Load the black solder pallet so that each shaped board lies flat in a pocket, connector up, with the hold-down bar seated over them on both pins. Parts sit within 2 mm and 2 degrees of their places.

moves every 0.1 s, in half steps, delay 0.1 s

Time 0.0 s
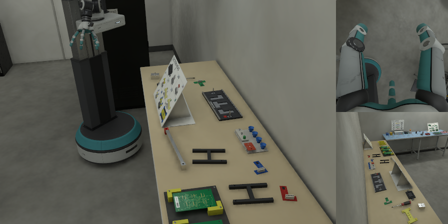C530 R364657762493587451406510532158t500410647i585472647m553573647r447573647l415472647e361531864

hold
R504502499501496499500t500504500i496501500m498497500r502497500l504501500
R511506494500490497500t500507500i493502500m496494500r504494500l507502500
R523514489500482497500t500510500i491503500m494492500r506492500l509503500
R532520484500474497500t500510500i490503500m494492500r506492500l510503500
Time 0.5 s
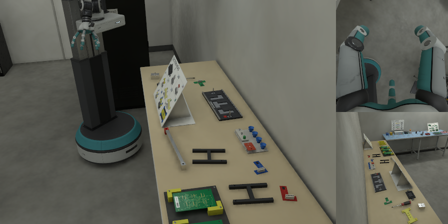C530 R367659761497587451404511525150t500417647i579474647m549567647r451567647l421474647e361531862

R542524477499468501500t500509500i490503500m494491500r506491500l510503500
R552530473494462506500t500506500i490504500m494491500r506491500l510504500
R562536471490458510500t500505500i490504500m494491500r506491500l510504500
R566540470486456514500t500505500i490504500m493491500r507491500l510504500
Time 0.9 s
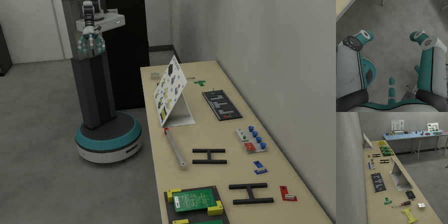C530 R378666755507586449400507498126t500427647i567478647m541556647r459556647l433478647e363534852

R570540468480454514500t500507500i490503500m493491500r507491500l510503500
R572540470475456514500t500508500i489503500m493491500r507491500l511503500
R570540471472460514500t500508500i489503500m493491500r507491500l511503500
R566538473472462514500t500508500i489503500m493491500r507491500l511503500
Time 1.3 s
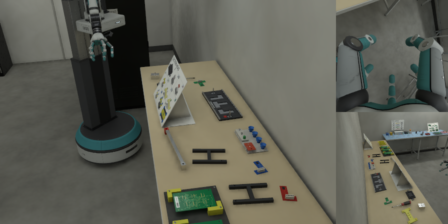C530 R394674747516578439406493466103t500436647i554482647m533546647r467546647l446482647e369540839

R559534477473466513500t500509500i489504500m493491500r507491500l511504500
R549528481475472512500t500509500i489504500m493490500r507490500l511504500
R538520484479480507500t500509500i489504500m493490500r507490500l511504500
R525514488484486504500t500509500i488504500m493490500r507490500l512504500
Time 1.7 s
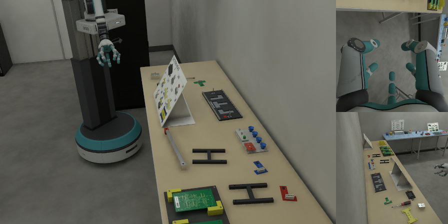C530 R405681742523568430416477451078t500446647i542486647m525535647r475535647l458486647e376547830

R514508494492490503500t500510500i488504500m493490500r507490500l512504500
R506502500t500511500i494502500m497495500r503495500l506502500
R500498500t500512499i494502499m497495499r503495499l506502499
R499498501t500512499
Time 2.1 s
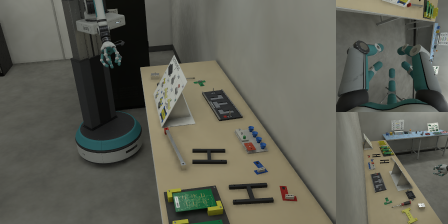C530 R407682741525566429419474448056t500459647i532490647m520527647r480527647l468490647e377549828

Rt500503499i498501499l502501499
Rt500507497i487504495m491489495r509489495l513504495
Rt500501500i499500500m499500500r501500500l501500500
R497496503t500503501m501501501r499501501
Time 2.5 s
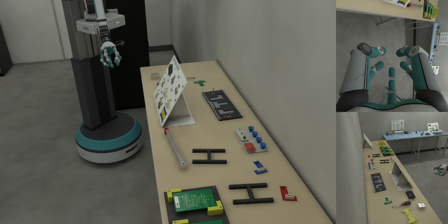C530 R407682741525566429419474448039t500467645i524492644m514520644r486520644l476492644e377549828

hold
Ri501500501m501501501r499501501l499500501
Rt500511496i484505493m490486493r510486493l516505493
Rt500502500i501500500m500501500r500501500l499500500
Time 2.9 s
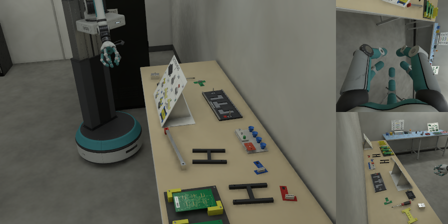C530 R407682741525566429419474448040t500470646i525492645m516522646r484522646l475492645e377549828

Rr498503501
B501498501
B502496502
B504493503
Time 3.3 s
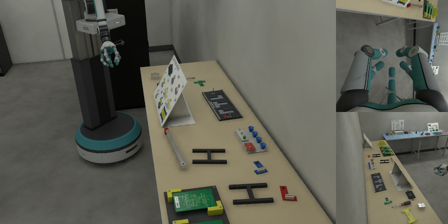C530 R407682741525566429419474448044t500470646i528491646m517524646r483524646l472491646e377549827

B506489504
B507485505
B509483506
B511480507
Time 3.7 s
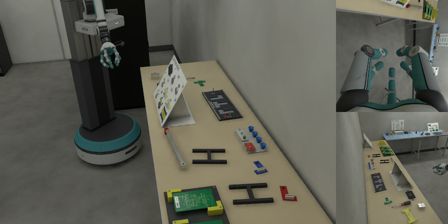C530 R408682735526566429420474446044t500470646i529491646m518525646r482524646l471491646e376549821

B512477509
B513474510
B515471511
B517468512
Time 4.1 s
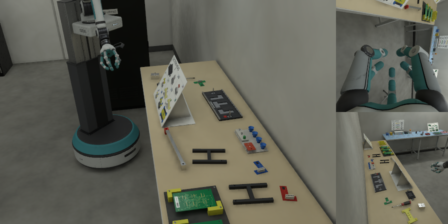C530 R410682725528566430421474444044t500470646i529491646m518525646r482524646l471491646e375549810

B518465513
B520462514
B521460515
B522458516
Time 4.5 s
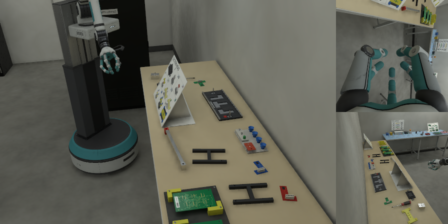C530 R413682710531566431424474441044t500470646i529491646m518525646r482524646l471491646e375549793

B524455517
R497498500 B525452518
B526450518
B527449519
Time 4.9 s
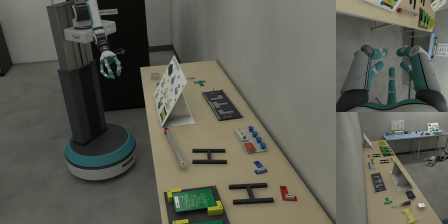C530 R417682691534566433427474437044t500470646i529491646m518525646r482524646l471491646e375549772

B529447520
B530444521
B531442522
B531441522
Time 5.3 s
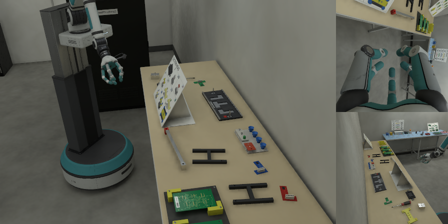C530 R424682669539566435431474432044t500470646i529491646m518525646r482524646l471491646e376549748

B532440522
B533439523
B534437524
B535436524
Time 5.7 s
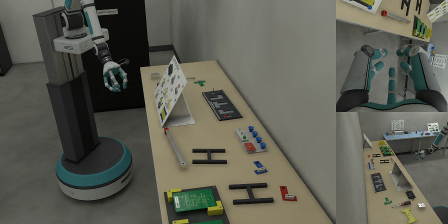C530 R433682645543566438436474428044t500470646i529491646m518525646r482524646l471491646e380549721

B535435525
B535434525
B536434525
B536433525
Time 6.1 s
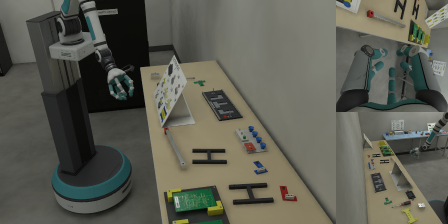C530 R444682620548566442441474423044t500470646i529491646m518525646r482524646l471491646e386549692

B536433525
B536432525
B537432526
B537432526
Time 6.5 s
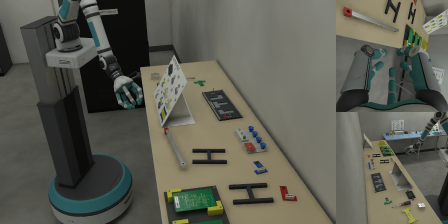C530 R458682596552566446448474419044t500470646i529491646m518525646r482524646l471491646e394549663

B536433525
B536434525
B536434525
B536434525
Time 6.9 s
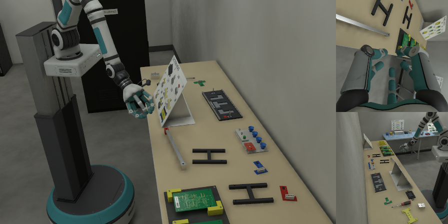C530 R474682573556566450454474415044t500470646i529491646m518525646r482524646l471491646e405549635

B535435525
B534436524
B533437523
B533438523
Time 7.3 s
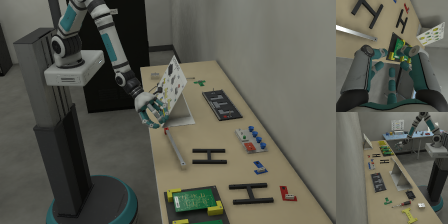C530 R490682552559566454460474412044t500470646i529491646m518525646r482524646l471491646e417549609

B533440523
B532441522
B531443522
B529445521
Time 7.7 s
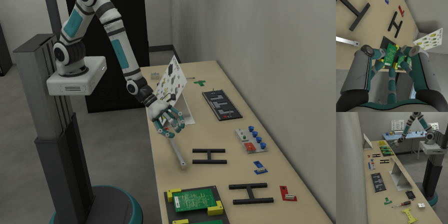C530 R507682534562566458466474409044t500470646i529491646m518525646r482524646l471491646e430549585

B528446520
B527448519
B527450519
B525453518
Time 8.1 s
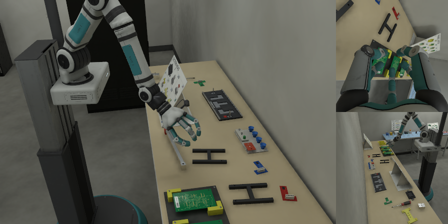C530 R522682519565566462472474408044t500470646i529491646m518525646r482524646l471491646e442549566

B524455517
B522458516
B521460515
B520463514
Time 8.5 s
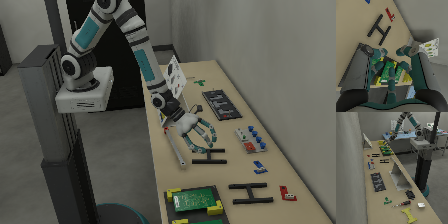C530 R535682507567566465476474406044t500470646i529491646m518525646r482524646l471491646e454549550

B519465513
B517468512
B515471511
B513474510
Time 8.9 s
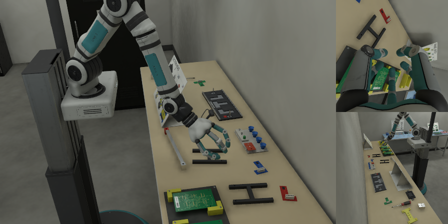C530 R546682499568566468480474405044t500470646i529491646m518525646r482524646l471491646e463549539

B512476509
B510479507
B509483506
B507486505
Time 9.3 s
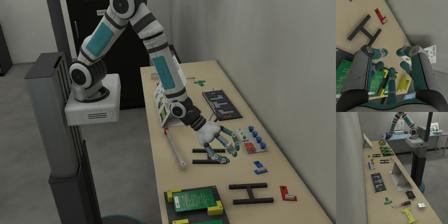C530 R553682493569566469482474405044t500470646i529491646m518525646r482524646l471491646e468549532

B506489504
B504493503
B502496502
hold
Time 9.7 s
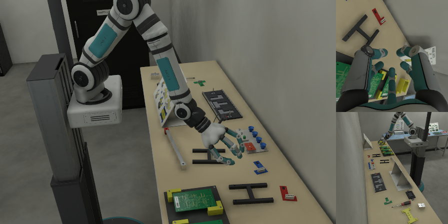C530 R555682492569566470483474405044t500470646i529491646m518525646r482524646l471491646e471549529

hold
hold
hold
R509498508499492510500
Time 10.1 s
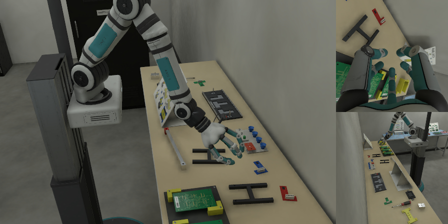C530 R555682492569566470483474405044t500470646i529491646m518525646r482524646l471491646e471549529

R521498521497484523500
R538498538497476531500
R551500553496470535500
R561508563496464538500
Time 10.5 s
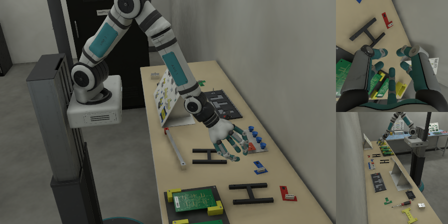C530 R563682500558579478505470405044t500470646i529491646m518525646r482524647l471491646e472549533

R568518570497460540500
R570528572497460537500
R570534574499462535500
R567542572499462535500
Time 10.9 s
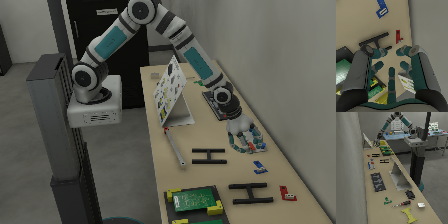C530 R578689515538592491540475412044t500470646i529491646m518525646r482524647l471491646e484558537

R564550569499462533500
R561560563500464531500
R557564556502466530500
R547568546502470527500
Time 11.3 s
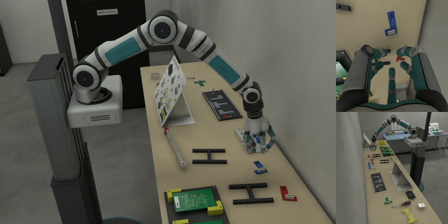C530 R591702529515599498567488427044t500470646i529491646m518525646r482524647l471491646e499580541

R537568536502476521500
R523560525502482516500
R511550514500488511500
R506540506500494506500
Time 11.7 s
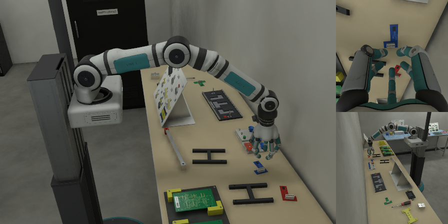C530 R597715536501600500578499437044t500470646i529491646m518525646r482524647l471491646e507602543

R501534501500496503500
R499524499
R499518499
R499510499
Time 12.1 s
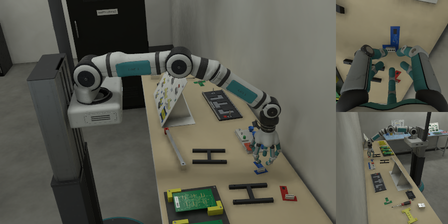C530 R597722536500600500579500439044t500470646i529491646m518525646r482524647l471491646e508609544

hold
hold
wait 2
R493510501t500501500i499500500m499499500r501499500l501500500
R489522506t500503499i496501499m498496499r503496499l504501499
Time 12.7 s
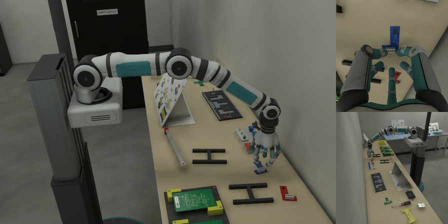C530 R597722536500600500579500439044t500470646i529491646m518525646r482524647l471491646e508610544

R489534506t500501500i500500501m500499500r501499500l500500501
R492536503t500502499i498501499m499498499r502498499l502501499
R494536500t500499501i500500501m500501501r499501501l499500501
R497530500
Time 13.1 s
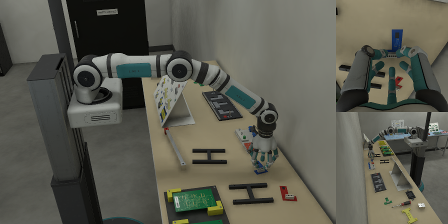C530 R596730537500600500579500439040t500472646i527491646m517523646r484522646l473491646e509615544

R497522500
R497514500
R497506500
hold
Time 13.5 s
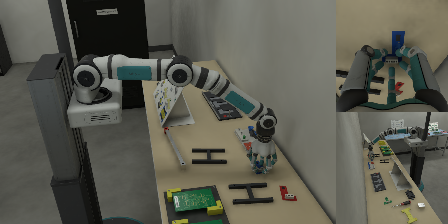C530 R596735537500600500579500439042t500471647i527491647m517524647r483523647l472491647e509618544

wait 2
Rt500504500i496501500m498496500r503496500l504501500
Rt500506500i495502500m497495500r504495500l505501500
Rt500506500i495502500l505502500
Rt500506500i494502500m496495500r504495500l505502500
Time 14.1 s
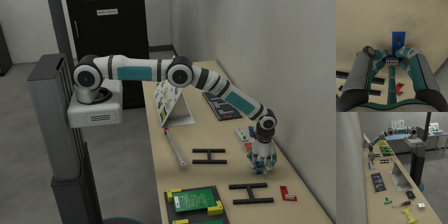C530 R595735537500600500579500439034t500475647i524492647m515520647r486520647l475492647e509618544

Rt500506500i494502500m496495500r504495500l505502500
Rt500506499i494502499m499499499r504495499l501500499
Rt500506500i494502500r504494499
Rt500505500i494501500r503495500
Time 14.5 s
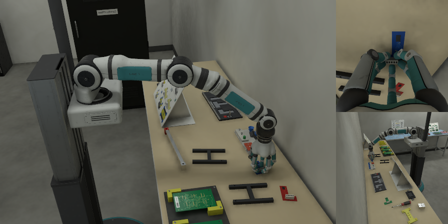C530 R595735537500600500579500439023t500482647i518495647m514519648r490515647l477492647e509618544

Rt500505500i495501500r503496500
Rt500506500i494502500r500499500
Rt500501500i494502500r500500499l500501500
Rt500503498i495502497m497496498r504494496l505502498
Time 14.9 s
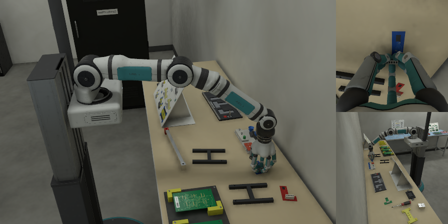C530 R595735537500600500579500439019t500487648i513496648m514519647r491513648l477492647e509618544

Rt500507495i491503493m493490495r509488492l511504495
Rt500511493i487505489m490486492r512483489l516505492
R499494499i486505490
R499488499m490489493r511485490
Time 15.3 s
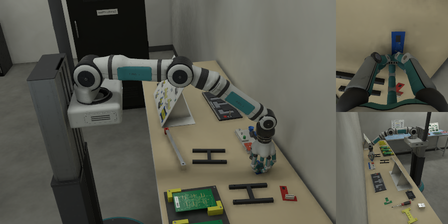C530 R595735537500600500579500439016t500488646i511496646m513517646r492512647l478492646e509618544

R497478500t500509495i487506492r510486490l514506493
R497468500
R499460499
R496460499
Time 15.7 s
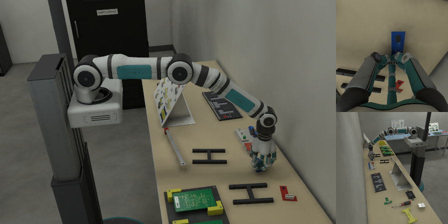C530 R595730537500600500579500439016t500488646i511496646m513517646r492512647l478492646e508612544

R499466499
R499482499i488506492m489490493
hold
hold
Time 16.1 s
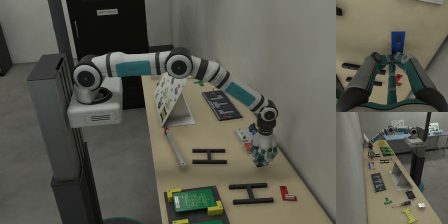C530 R595725537500600500579500439016t500488646i511496646m513517646r492512647l478492646e508609544

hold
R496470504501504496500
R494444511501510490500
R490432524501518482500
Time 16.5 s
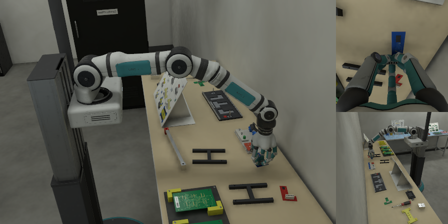C530 R596721537502600500578498437016t500488646i511496646m513517646r492512647l478492646e507601544

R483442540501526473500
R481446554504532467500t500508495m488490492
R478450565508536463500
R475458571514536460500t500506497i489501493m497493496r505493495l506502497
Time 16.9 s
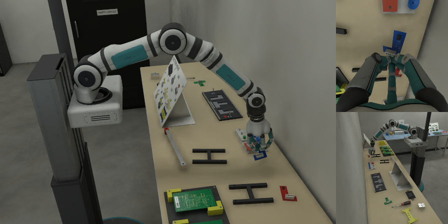C530 R593709547523597500561485422002t500492644i509500644m506513643r496504643l487496642e500579550

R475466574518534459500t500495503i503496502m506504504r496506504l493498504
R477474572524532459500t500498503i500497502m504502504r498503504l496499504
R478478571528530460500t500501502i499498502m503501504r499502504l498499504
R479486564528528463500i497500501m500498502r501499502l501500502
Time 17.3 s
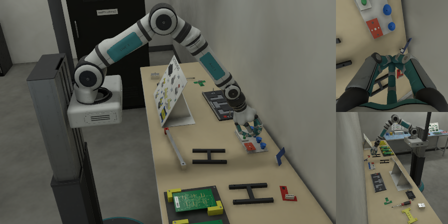C530 R589702563552585503534483408010t500489646i511498646m510515646r494507646l483494645e493567557

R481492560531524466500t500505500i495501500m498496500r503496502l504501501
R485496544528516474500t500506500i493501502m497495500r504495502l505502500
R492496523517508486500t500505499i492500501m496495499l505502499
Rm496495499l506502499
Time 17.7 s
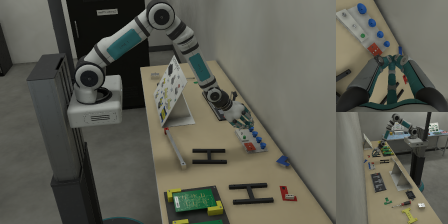C530 R586700575570571510517497401005t500491649i510499650m509512648r496506650l486495647e492567561

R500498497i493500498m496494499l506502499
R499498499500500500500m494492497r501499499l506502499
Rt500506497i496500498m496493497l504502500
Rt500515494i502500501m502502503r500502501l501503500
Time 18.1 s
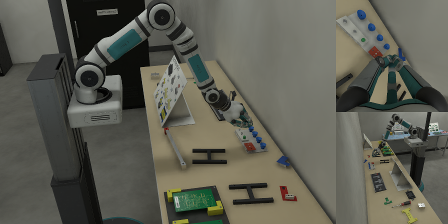C530 R586700575570570510516498401003t500491649i509498651m507511649r496504650l487495649e492567562

Rt500525488i508500503m502503503r494512504l492501505
Rt500529484i512499504m504506504r492515505l489502505
Ri514497504r494511504l493501504
Rt500518487i509498502m502502502r495506502l496503501
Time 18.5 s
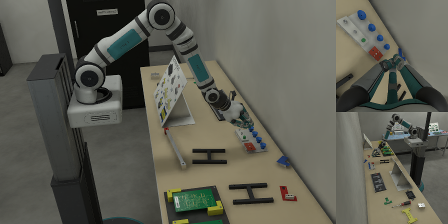C530 R586700575570570510516498401015t500509641i517499654m510516653r493516654l479497654e492567562

Ri506498501m502502501r496504501l497501501
Rt500500499i502499500m500500499r498502499l499501499
Rt500496502i497499491m499498490r500498491l503498491
Rt500489507i497497473m500500473r501495473l503496474
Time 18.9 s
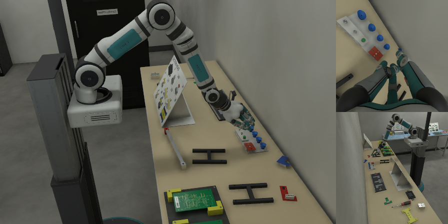C530 R586700575570570510516498401025t500519634i524497655m512517653r489519655l477499654e492567562

R497498497t500486509i502495461m503504460r495503460l500494459
Rt500488508i506495464m504507467r495506465l492494464
Rt500491507i509496480r497507478l492496481
Rt500490506m503504494r498505493
